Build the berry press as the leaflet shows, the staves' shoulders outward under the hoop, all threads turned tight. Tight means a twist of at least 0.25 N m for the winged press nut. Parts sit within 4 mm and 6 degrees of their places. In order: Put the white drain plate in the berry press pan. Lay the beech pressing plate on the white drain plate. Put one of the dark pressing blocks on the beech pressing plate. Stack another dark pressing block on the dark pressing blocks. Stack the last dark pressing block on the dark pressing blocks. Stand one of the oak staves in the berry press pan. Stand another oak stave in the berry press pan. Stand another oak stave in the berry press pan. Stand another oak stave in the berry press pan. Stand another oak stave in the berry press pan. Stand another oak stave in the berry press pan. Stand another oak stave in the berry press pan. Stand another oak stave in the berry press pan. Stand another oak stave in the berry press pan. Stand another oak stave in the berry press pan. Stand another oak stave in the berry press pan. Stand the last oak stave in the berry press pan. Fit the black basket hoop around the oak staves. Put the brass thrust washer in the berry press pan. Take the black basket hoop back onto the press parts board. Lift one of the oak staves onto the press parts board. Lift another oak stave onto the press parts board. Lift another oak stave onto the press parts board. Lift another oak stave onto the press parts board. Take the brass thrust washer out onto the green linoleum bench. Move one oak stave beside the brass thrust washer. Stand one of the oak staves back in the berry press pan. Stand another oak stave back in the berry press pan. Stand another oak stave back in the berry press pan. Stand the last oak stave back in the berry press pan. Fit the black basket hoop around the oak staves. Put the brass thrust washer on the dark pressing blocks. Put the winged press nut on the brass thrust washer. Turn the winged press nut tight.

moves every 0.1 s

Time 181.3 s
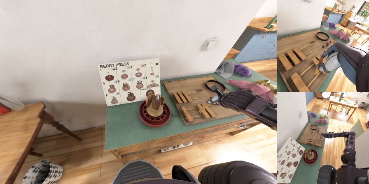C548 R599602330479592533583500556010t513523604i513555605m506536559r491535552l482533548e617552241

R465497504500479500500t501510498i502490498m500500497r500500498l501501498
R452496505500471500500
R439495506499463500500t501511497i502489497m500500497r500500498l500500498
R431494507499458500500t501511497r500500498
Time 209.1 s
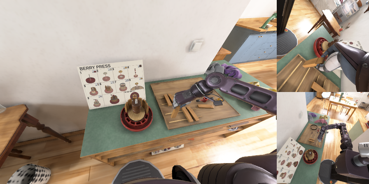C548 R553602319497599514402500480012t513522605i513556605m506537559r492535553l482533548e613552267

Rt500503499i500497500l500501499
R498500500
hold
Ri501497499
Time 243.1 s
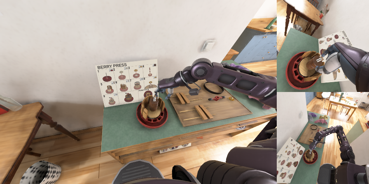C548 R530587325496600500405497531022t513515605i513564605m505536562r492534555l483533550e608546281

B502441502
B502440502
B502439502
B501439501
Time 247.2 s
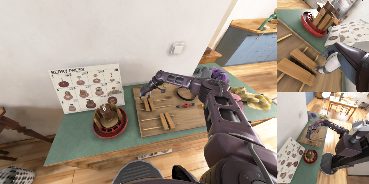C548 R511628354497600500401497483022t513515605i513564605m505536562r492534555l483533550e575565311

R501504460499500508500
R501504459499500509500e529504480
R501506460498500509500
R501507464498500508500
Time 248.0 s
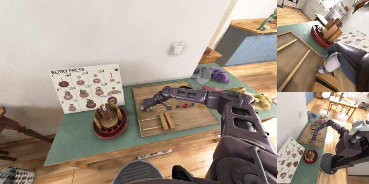C548 R512634331480598498403480484022t513515605i513564605m505536562r492534555l483533550e589570300

R498506507
R498502510
R498500511
R497499510
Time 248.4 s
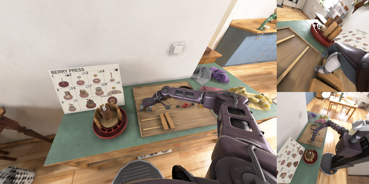C548 R511636334480598497404480484022t513515605i513564605m505536562r492534555l483533550e587572301

R498499508
R498499506500500500500
R499496503
R500492502
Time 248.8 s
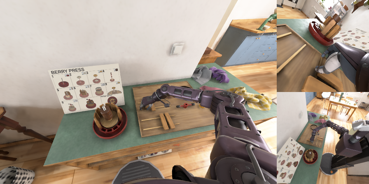C548 R511635337480598497404479484022t513515605i513564605m505536562r492534555l483533550e585572302

R500488506500500498500
R500487513501500496500e494488508
R500489523501500494500
R501491531501501493500
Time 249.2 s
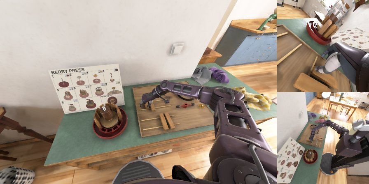C548 R511632341483598498403483483022t513515605i513564605m505536562r492534555l483533550e583569305

R500492535501501492500
R500493536502501492500
R500493534502501492500
R501494531501501492500
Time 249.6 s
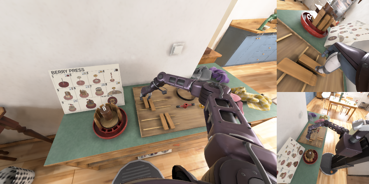C548 R512629356494600499401494484022t513515605i513564605m505536562r492534555l483533550e573567311

R500494524501500494500
R500496516501500496500
hold
R500499502
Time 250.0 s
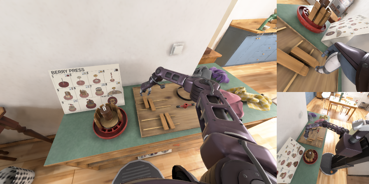C548 R513627363499600500401499485022t513515605i513564605m505536562r492534555l483533550e566566314

hold
hold
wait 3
R500499498
hold
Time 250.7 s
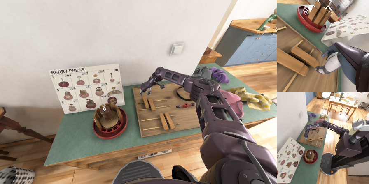C548 R513627363500600500401500485022t513515605i513564605m505536562r492534555l483533550e566566314

hold
hold
R498503501500498500500
R497508503500496500500
R496515504500495500500
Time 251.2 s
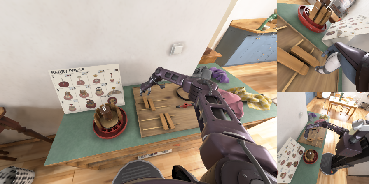C548 R512629364500600500402499482022t513515605i513564605m505536562r492534555l483533550e564567315

R496519503500495500500e480510504
R498520501
R499516499501498500500
R500512498
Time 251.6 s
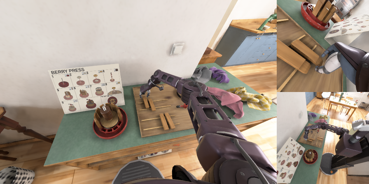C548 R512636365499600500403499478022t513515605i513564605m505536562r492534555l483533550e558571315

R500507498
R500503499
hold
hold
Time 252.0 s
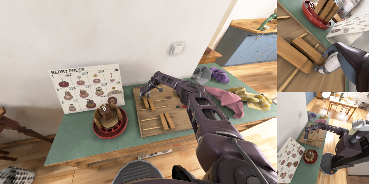C548 R512638365499600500403499477022t513515605i513564605m505536562r492534555l483533550e558572315

Rt500505500i500495500
hold
Rt500505500i500495500
Rt500505500i500495500
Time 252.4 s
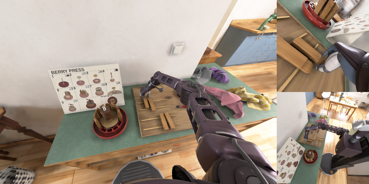C548 R512638365499600500403499477015t513520605i513558605m505536562r492534555l483533550e558572315

Rt500504500i500495500
Rt500502500i500495500
Rt500503499i500497499
Rm500500498r500500498l500500499
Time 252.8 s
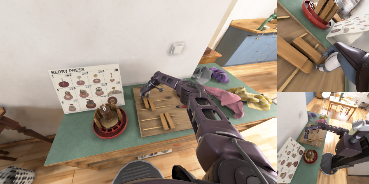C548 R512638365499600500403499477013t513521605i513556606m505536562r492534555l483533550e558572315

Rt500504499l500500498
R499497498501500500500m500500498r500500498
R499493497503500500500
R500486496506500500500
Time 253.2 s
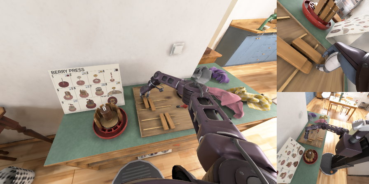C548 R512637364499600503403500477013t513521604i513557605m506537560r492534553l482533548e560572315

R501481493507500501500
R501474489508500502500
R502470486507500502500e532478492
R502466484505500501500
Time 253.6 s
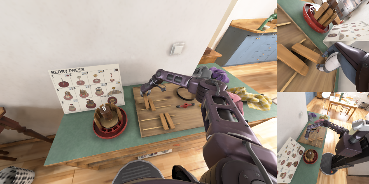C548 R512626361498599513403500477013t513521604i513557605m506537560r492534553l482533548e571565312

R503464482
R503462481
R503462482
R502463484
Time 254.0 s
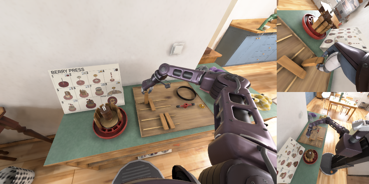C548 R514614355497599514403501478013t513521604i513557605m506537560r492534553l482533548e580557309

R502468487
R501476490
R500483493
hold
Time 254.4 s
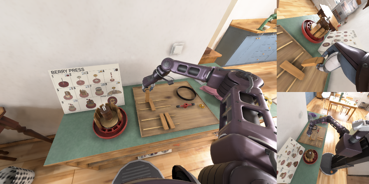C548 R515604351497599514403501478013t513521604i513557605m506537560r492534553l482533548e584552307

hold
hold
R494499493500501500500t500505499i501495499m500500499r500500499
R487498485501503500500t500509498i501491498m500500498r500501498l500501499e504494498
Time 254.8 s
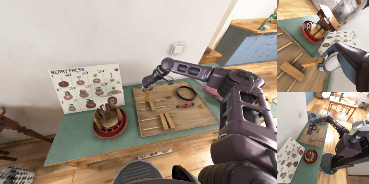C548 R513603350497599514402500478013t513521604i513557605m506537559r492534553l482533548e584552306

R477497473502506501500t501512497i502488497m500500497r500500498l500500498e505490496
R468496462502509501500r500500498l500500498
R459496452502511501500t501512497i501488497m500500497r500500498l500500498
R453495445502512501500r500500498
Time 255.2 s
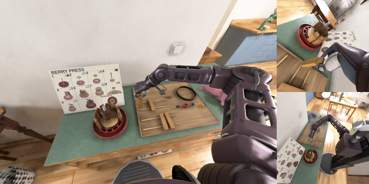C548 R501602335499599517400500490012t513522604i513556605m506537556r492534550l482533545e584548306

R450495442502513501500m500500498r499500498l500501498
R449495441502513501500
R449496442502514501500m500501498r500501498
R449496444502514501500
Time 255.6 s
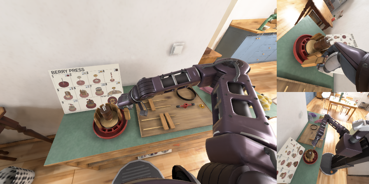C548 R485601316501598520400500505012t513522604i512556605m506537554r491534548l482534544e572544313

R446495452503514501500
R444495461503513501500e416504518
R445498473502512501500e418493509
R450502485502511500500r499501499l500501499e429490501
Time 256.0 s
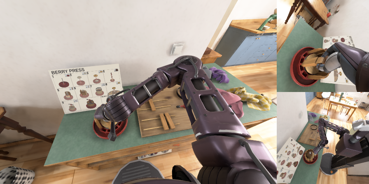C548 R462600299504597523403499524012t513522604i512556605m506538553r492535547l482534543e543546320

R461507496501508500500e451498498
R473509500501505500500
R486508502
R494507501
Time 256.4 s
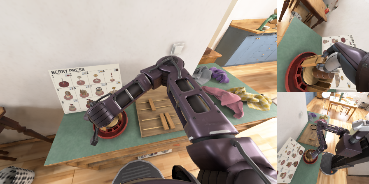C548 R453602299506597524405499530012t513522604i512556605m506538553r491536547l482535543e528546319

R499504500
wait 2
R499500499
hold
R499501500500501500500
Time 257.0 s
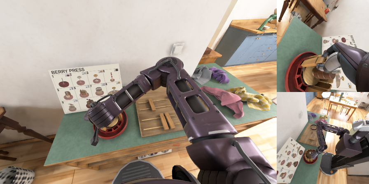C548 R453604299506597524405498530012t513522604i512556605m506538553r491536547l482535543e528547319

R498502500
R497502501500502500500
R496503501500503500500e494495499
R497503500e493492498
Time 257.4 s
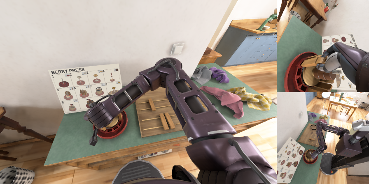C548 R452604300506597524405498532012t513522604i512556605m506538553r491536547l482535543e527547319

R498504499e494491498
R499505499e497496499
R500505499
R500505500
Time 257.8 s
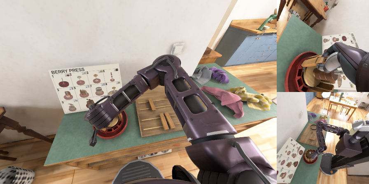C548 R451606300507597523406498533012t513522604i512556605m506538553r491536547l482535543e525545319

R500505499
R500505499
R500505499
R500505499501500501500
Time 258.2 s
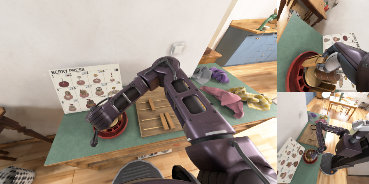C548 R452608300507597523406498533012t513522604i512556605m506538553r491536547l482535543e525547319

R500505499
R500504499
hold
hold
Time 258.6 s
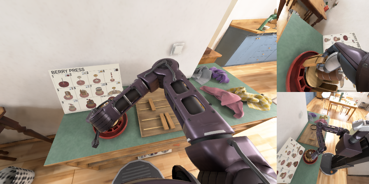C548 R452610300506597524406497533012t513522604i512556605m506538553r491536547l482535543e525548319

hold
Rt500506499i501494499
Rt501500500i500499500
Rt500498500i500502500
Rt500496500i500504500
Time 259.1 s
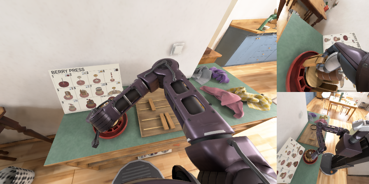C548 R452610300506597524406497533014t513520605i512557606m506538553r491536547l482535543e525548319

hold
Rt500499500
hold
hold
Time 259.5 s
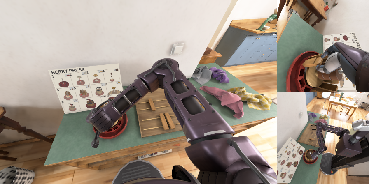C548 R452610300506597524406497533018t512518604i512559606m506538553r491536547l482535543e525548319

R499498499
R499494499
R501488499t500497500i500506500m500499503r500500502l500499503
R505482499499499500500i500504500m500499506r500499503
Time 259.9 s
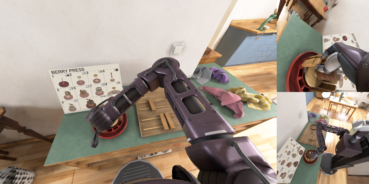C548 R452608300506597524406497533019t513518604i512561606m506537554r491536547l481535543e526547319

R515480498499498500500m500499506r500498506l501498505
R527481497498496500500m500500505r500499503l500500503
R539486502497493500500m500500504l500500502e548485501
R549491510496490500500r500500502l500500501e568487498
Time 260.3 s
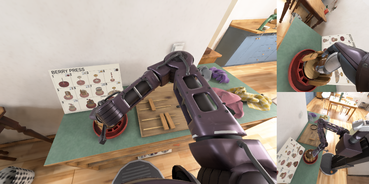C548 R461601300504597522404498528022t512516604i512564606m506536561r491534552l481534548e537541320

R554496522495489500500e580490491
R555499534494489500500l501500501e581489482
R551501544494489500500r500500502
R548503550494488500500l500500501
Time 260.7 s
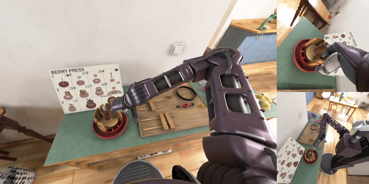C548 R481600312501599516401499514022t512515604i512564606m506536562r491534554l482534549e566537314

R545508552495489500500
R543514552496489500500
R542523550496489500500
R541530547496489499500
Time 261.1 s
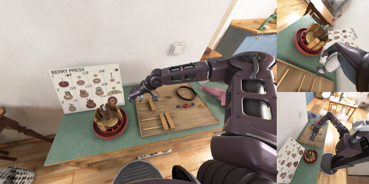C548 R498605332499600509400499499022t512515604i512564606m506536562r491534555l481534549e580539308

R541535546496489499500
R541538545496489499500
R538536542496490499500
R534532538497491498500
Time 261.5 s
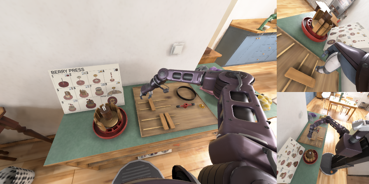C548 R514619349499600502401500486022t512515604i512564606m506536562r491534555l481534549e580555309

R526525531499493498500
R518517521499495499500
R510509512500497499500
hold
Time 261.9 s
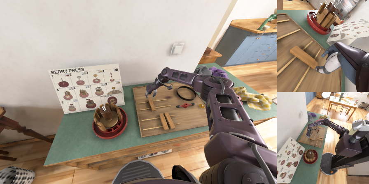C548 R522627358500600499402500479022t512515604i512564606m506536562r491534555l481534549e574562312

R500500501
hold
hold
R499506500e497501501
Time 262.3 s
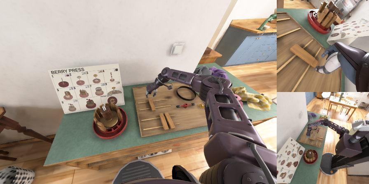C548 R523627359501600500402501478022t512515604i512564606m506536562r491534555l481534549e573562312

R499514500e494506502
R499521500500500501500e492512502
R500524499
R500519498
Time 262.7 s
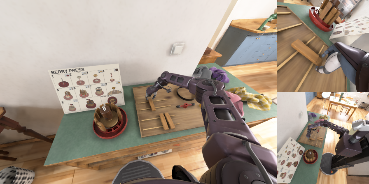C548 R523636360500600500402499478022t512515604i512564606m506536562r491534555l481534549e571566312

R500512498
R499505498
hold
hold
hold
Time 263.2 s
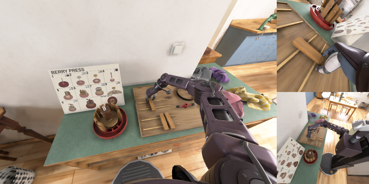C548 R523638359500600500402500478022t512515604i512564606m506536562r491534555l481534549e570568312

Rt500505500i500494500l501499501
hold
Rt500505500i500494500
Rt500504500i500494500
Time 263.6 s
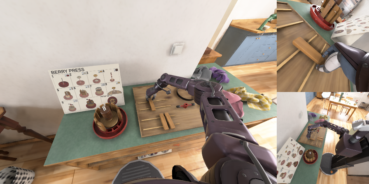C548 R523638359500600500402500478014t513520605i512558606m506536562r491534555l482533550e570568312

Rt500504500i500494500
Rt500501500i500497499
Rt500503499i501496498m500500499r500500499l500500499
Ri501496499m500500498r500500498l500500498
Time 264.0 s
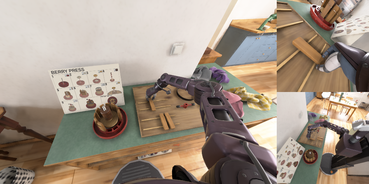C548 R523638359500600500402500478013t513520605i513556605m506536562r491534555l482533550e570568312

R500498499501499500500
R500495498503499500500m500500498r500500498l500501498
R500489496505500501500
R500484494506500501500
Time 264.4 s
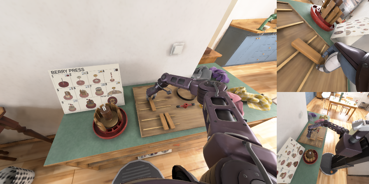C548 R523636359499600504403500478013t512520604i513556606m506536559r491534553l482534548e572567311

R501478492507500501500
R501473489507500502500
R502467486506500502500e527477486
R503465483504500501500
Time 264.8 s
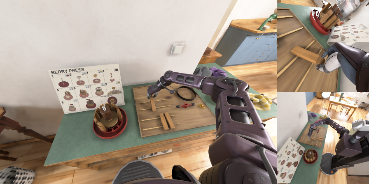C548 R524625355497599513403500478013t512520604i513556606m506536559r491534552l482534547e582560307

R503463481
R502462481
R502462483
R502465485
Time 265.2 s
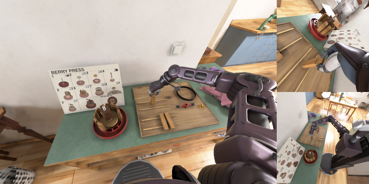C548 R525611349497599514403500478013t512520604i513556606m506536559r491534552l482534547e590552302

R502472489
R501480492e506490494
R500488495e503493497
Re501496499
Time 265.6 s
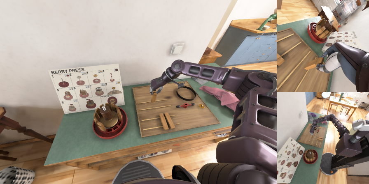C548 R526604346497599514403500478013t512521604i513555606m506536559r491534552l482534547e592548300

hold
hold
Rt501504499
R498499498t501506499i500495499
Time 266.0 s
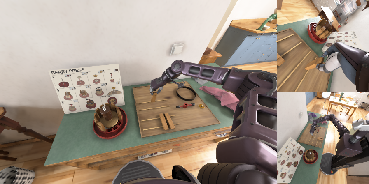C548 R526604346497599514403500478011t513522604i513555606m506536559r491534552l482534547e592548300

R494498494t502510498i501491497m500500498r500501499l501500499
R488498487t501512497i501488496m500500497r500500498l500500498
R479497476r500500498
R470497465t501512497i502489497m500500497r500500498l500500498
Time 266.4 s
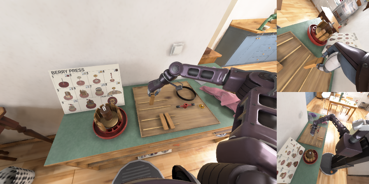C548 R522604341497599514403500478009t513523604i513553605m506536557r492534551l482534546e593548299

R461496454500501501500r500500498l501501498e498491501
R454496448m500500498r500501498e492486506
R450494449500501501500
R446494452t500512497m500501498r500501498l500501499
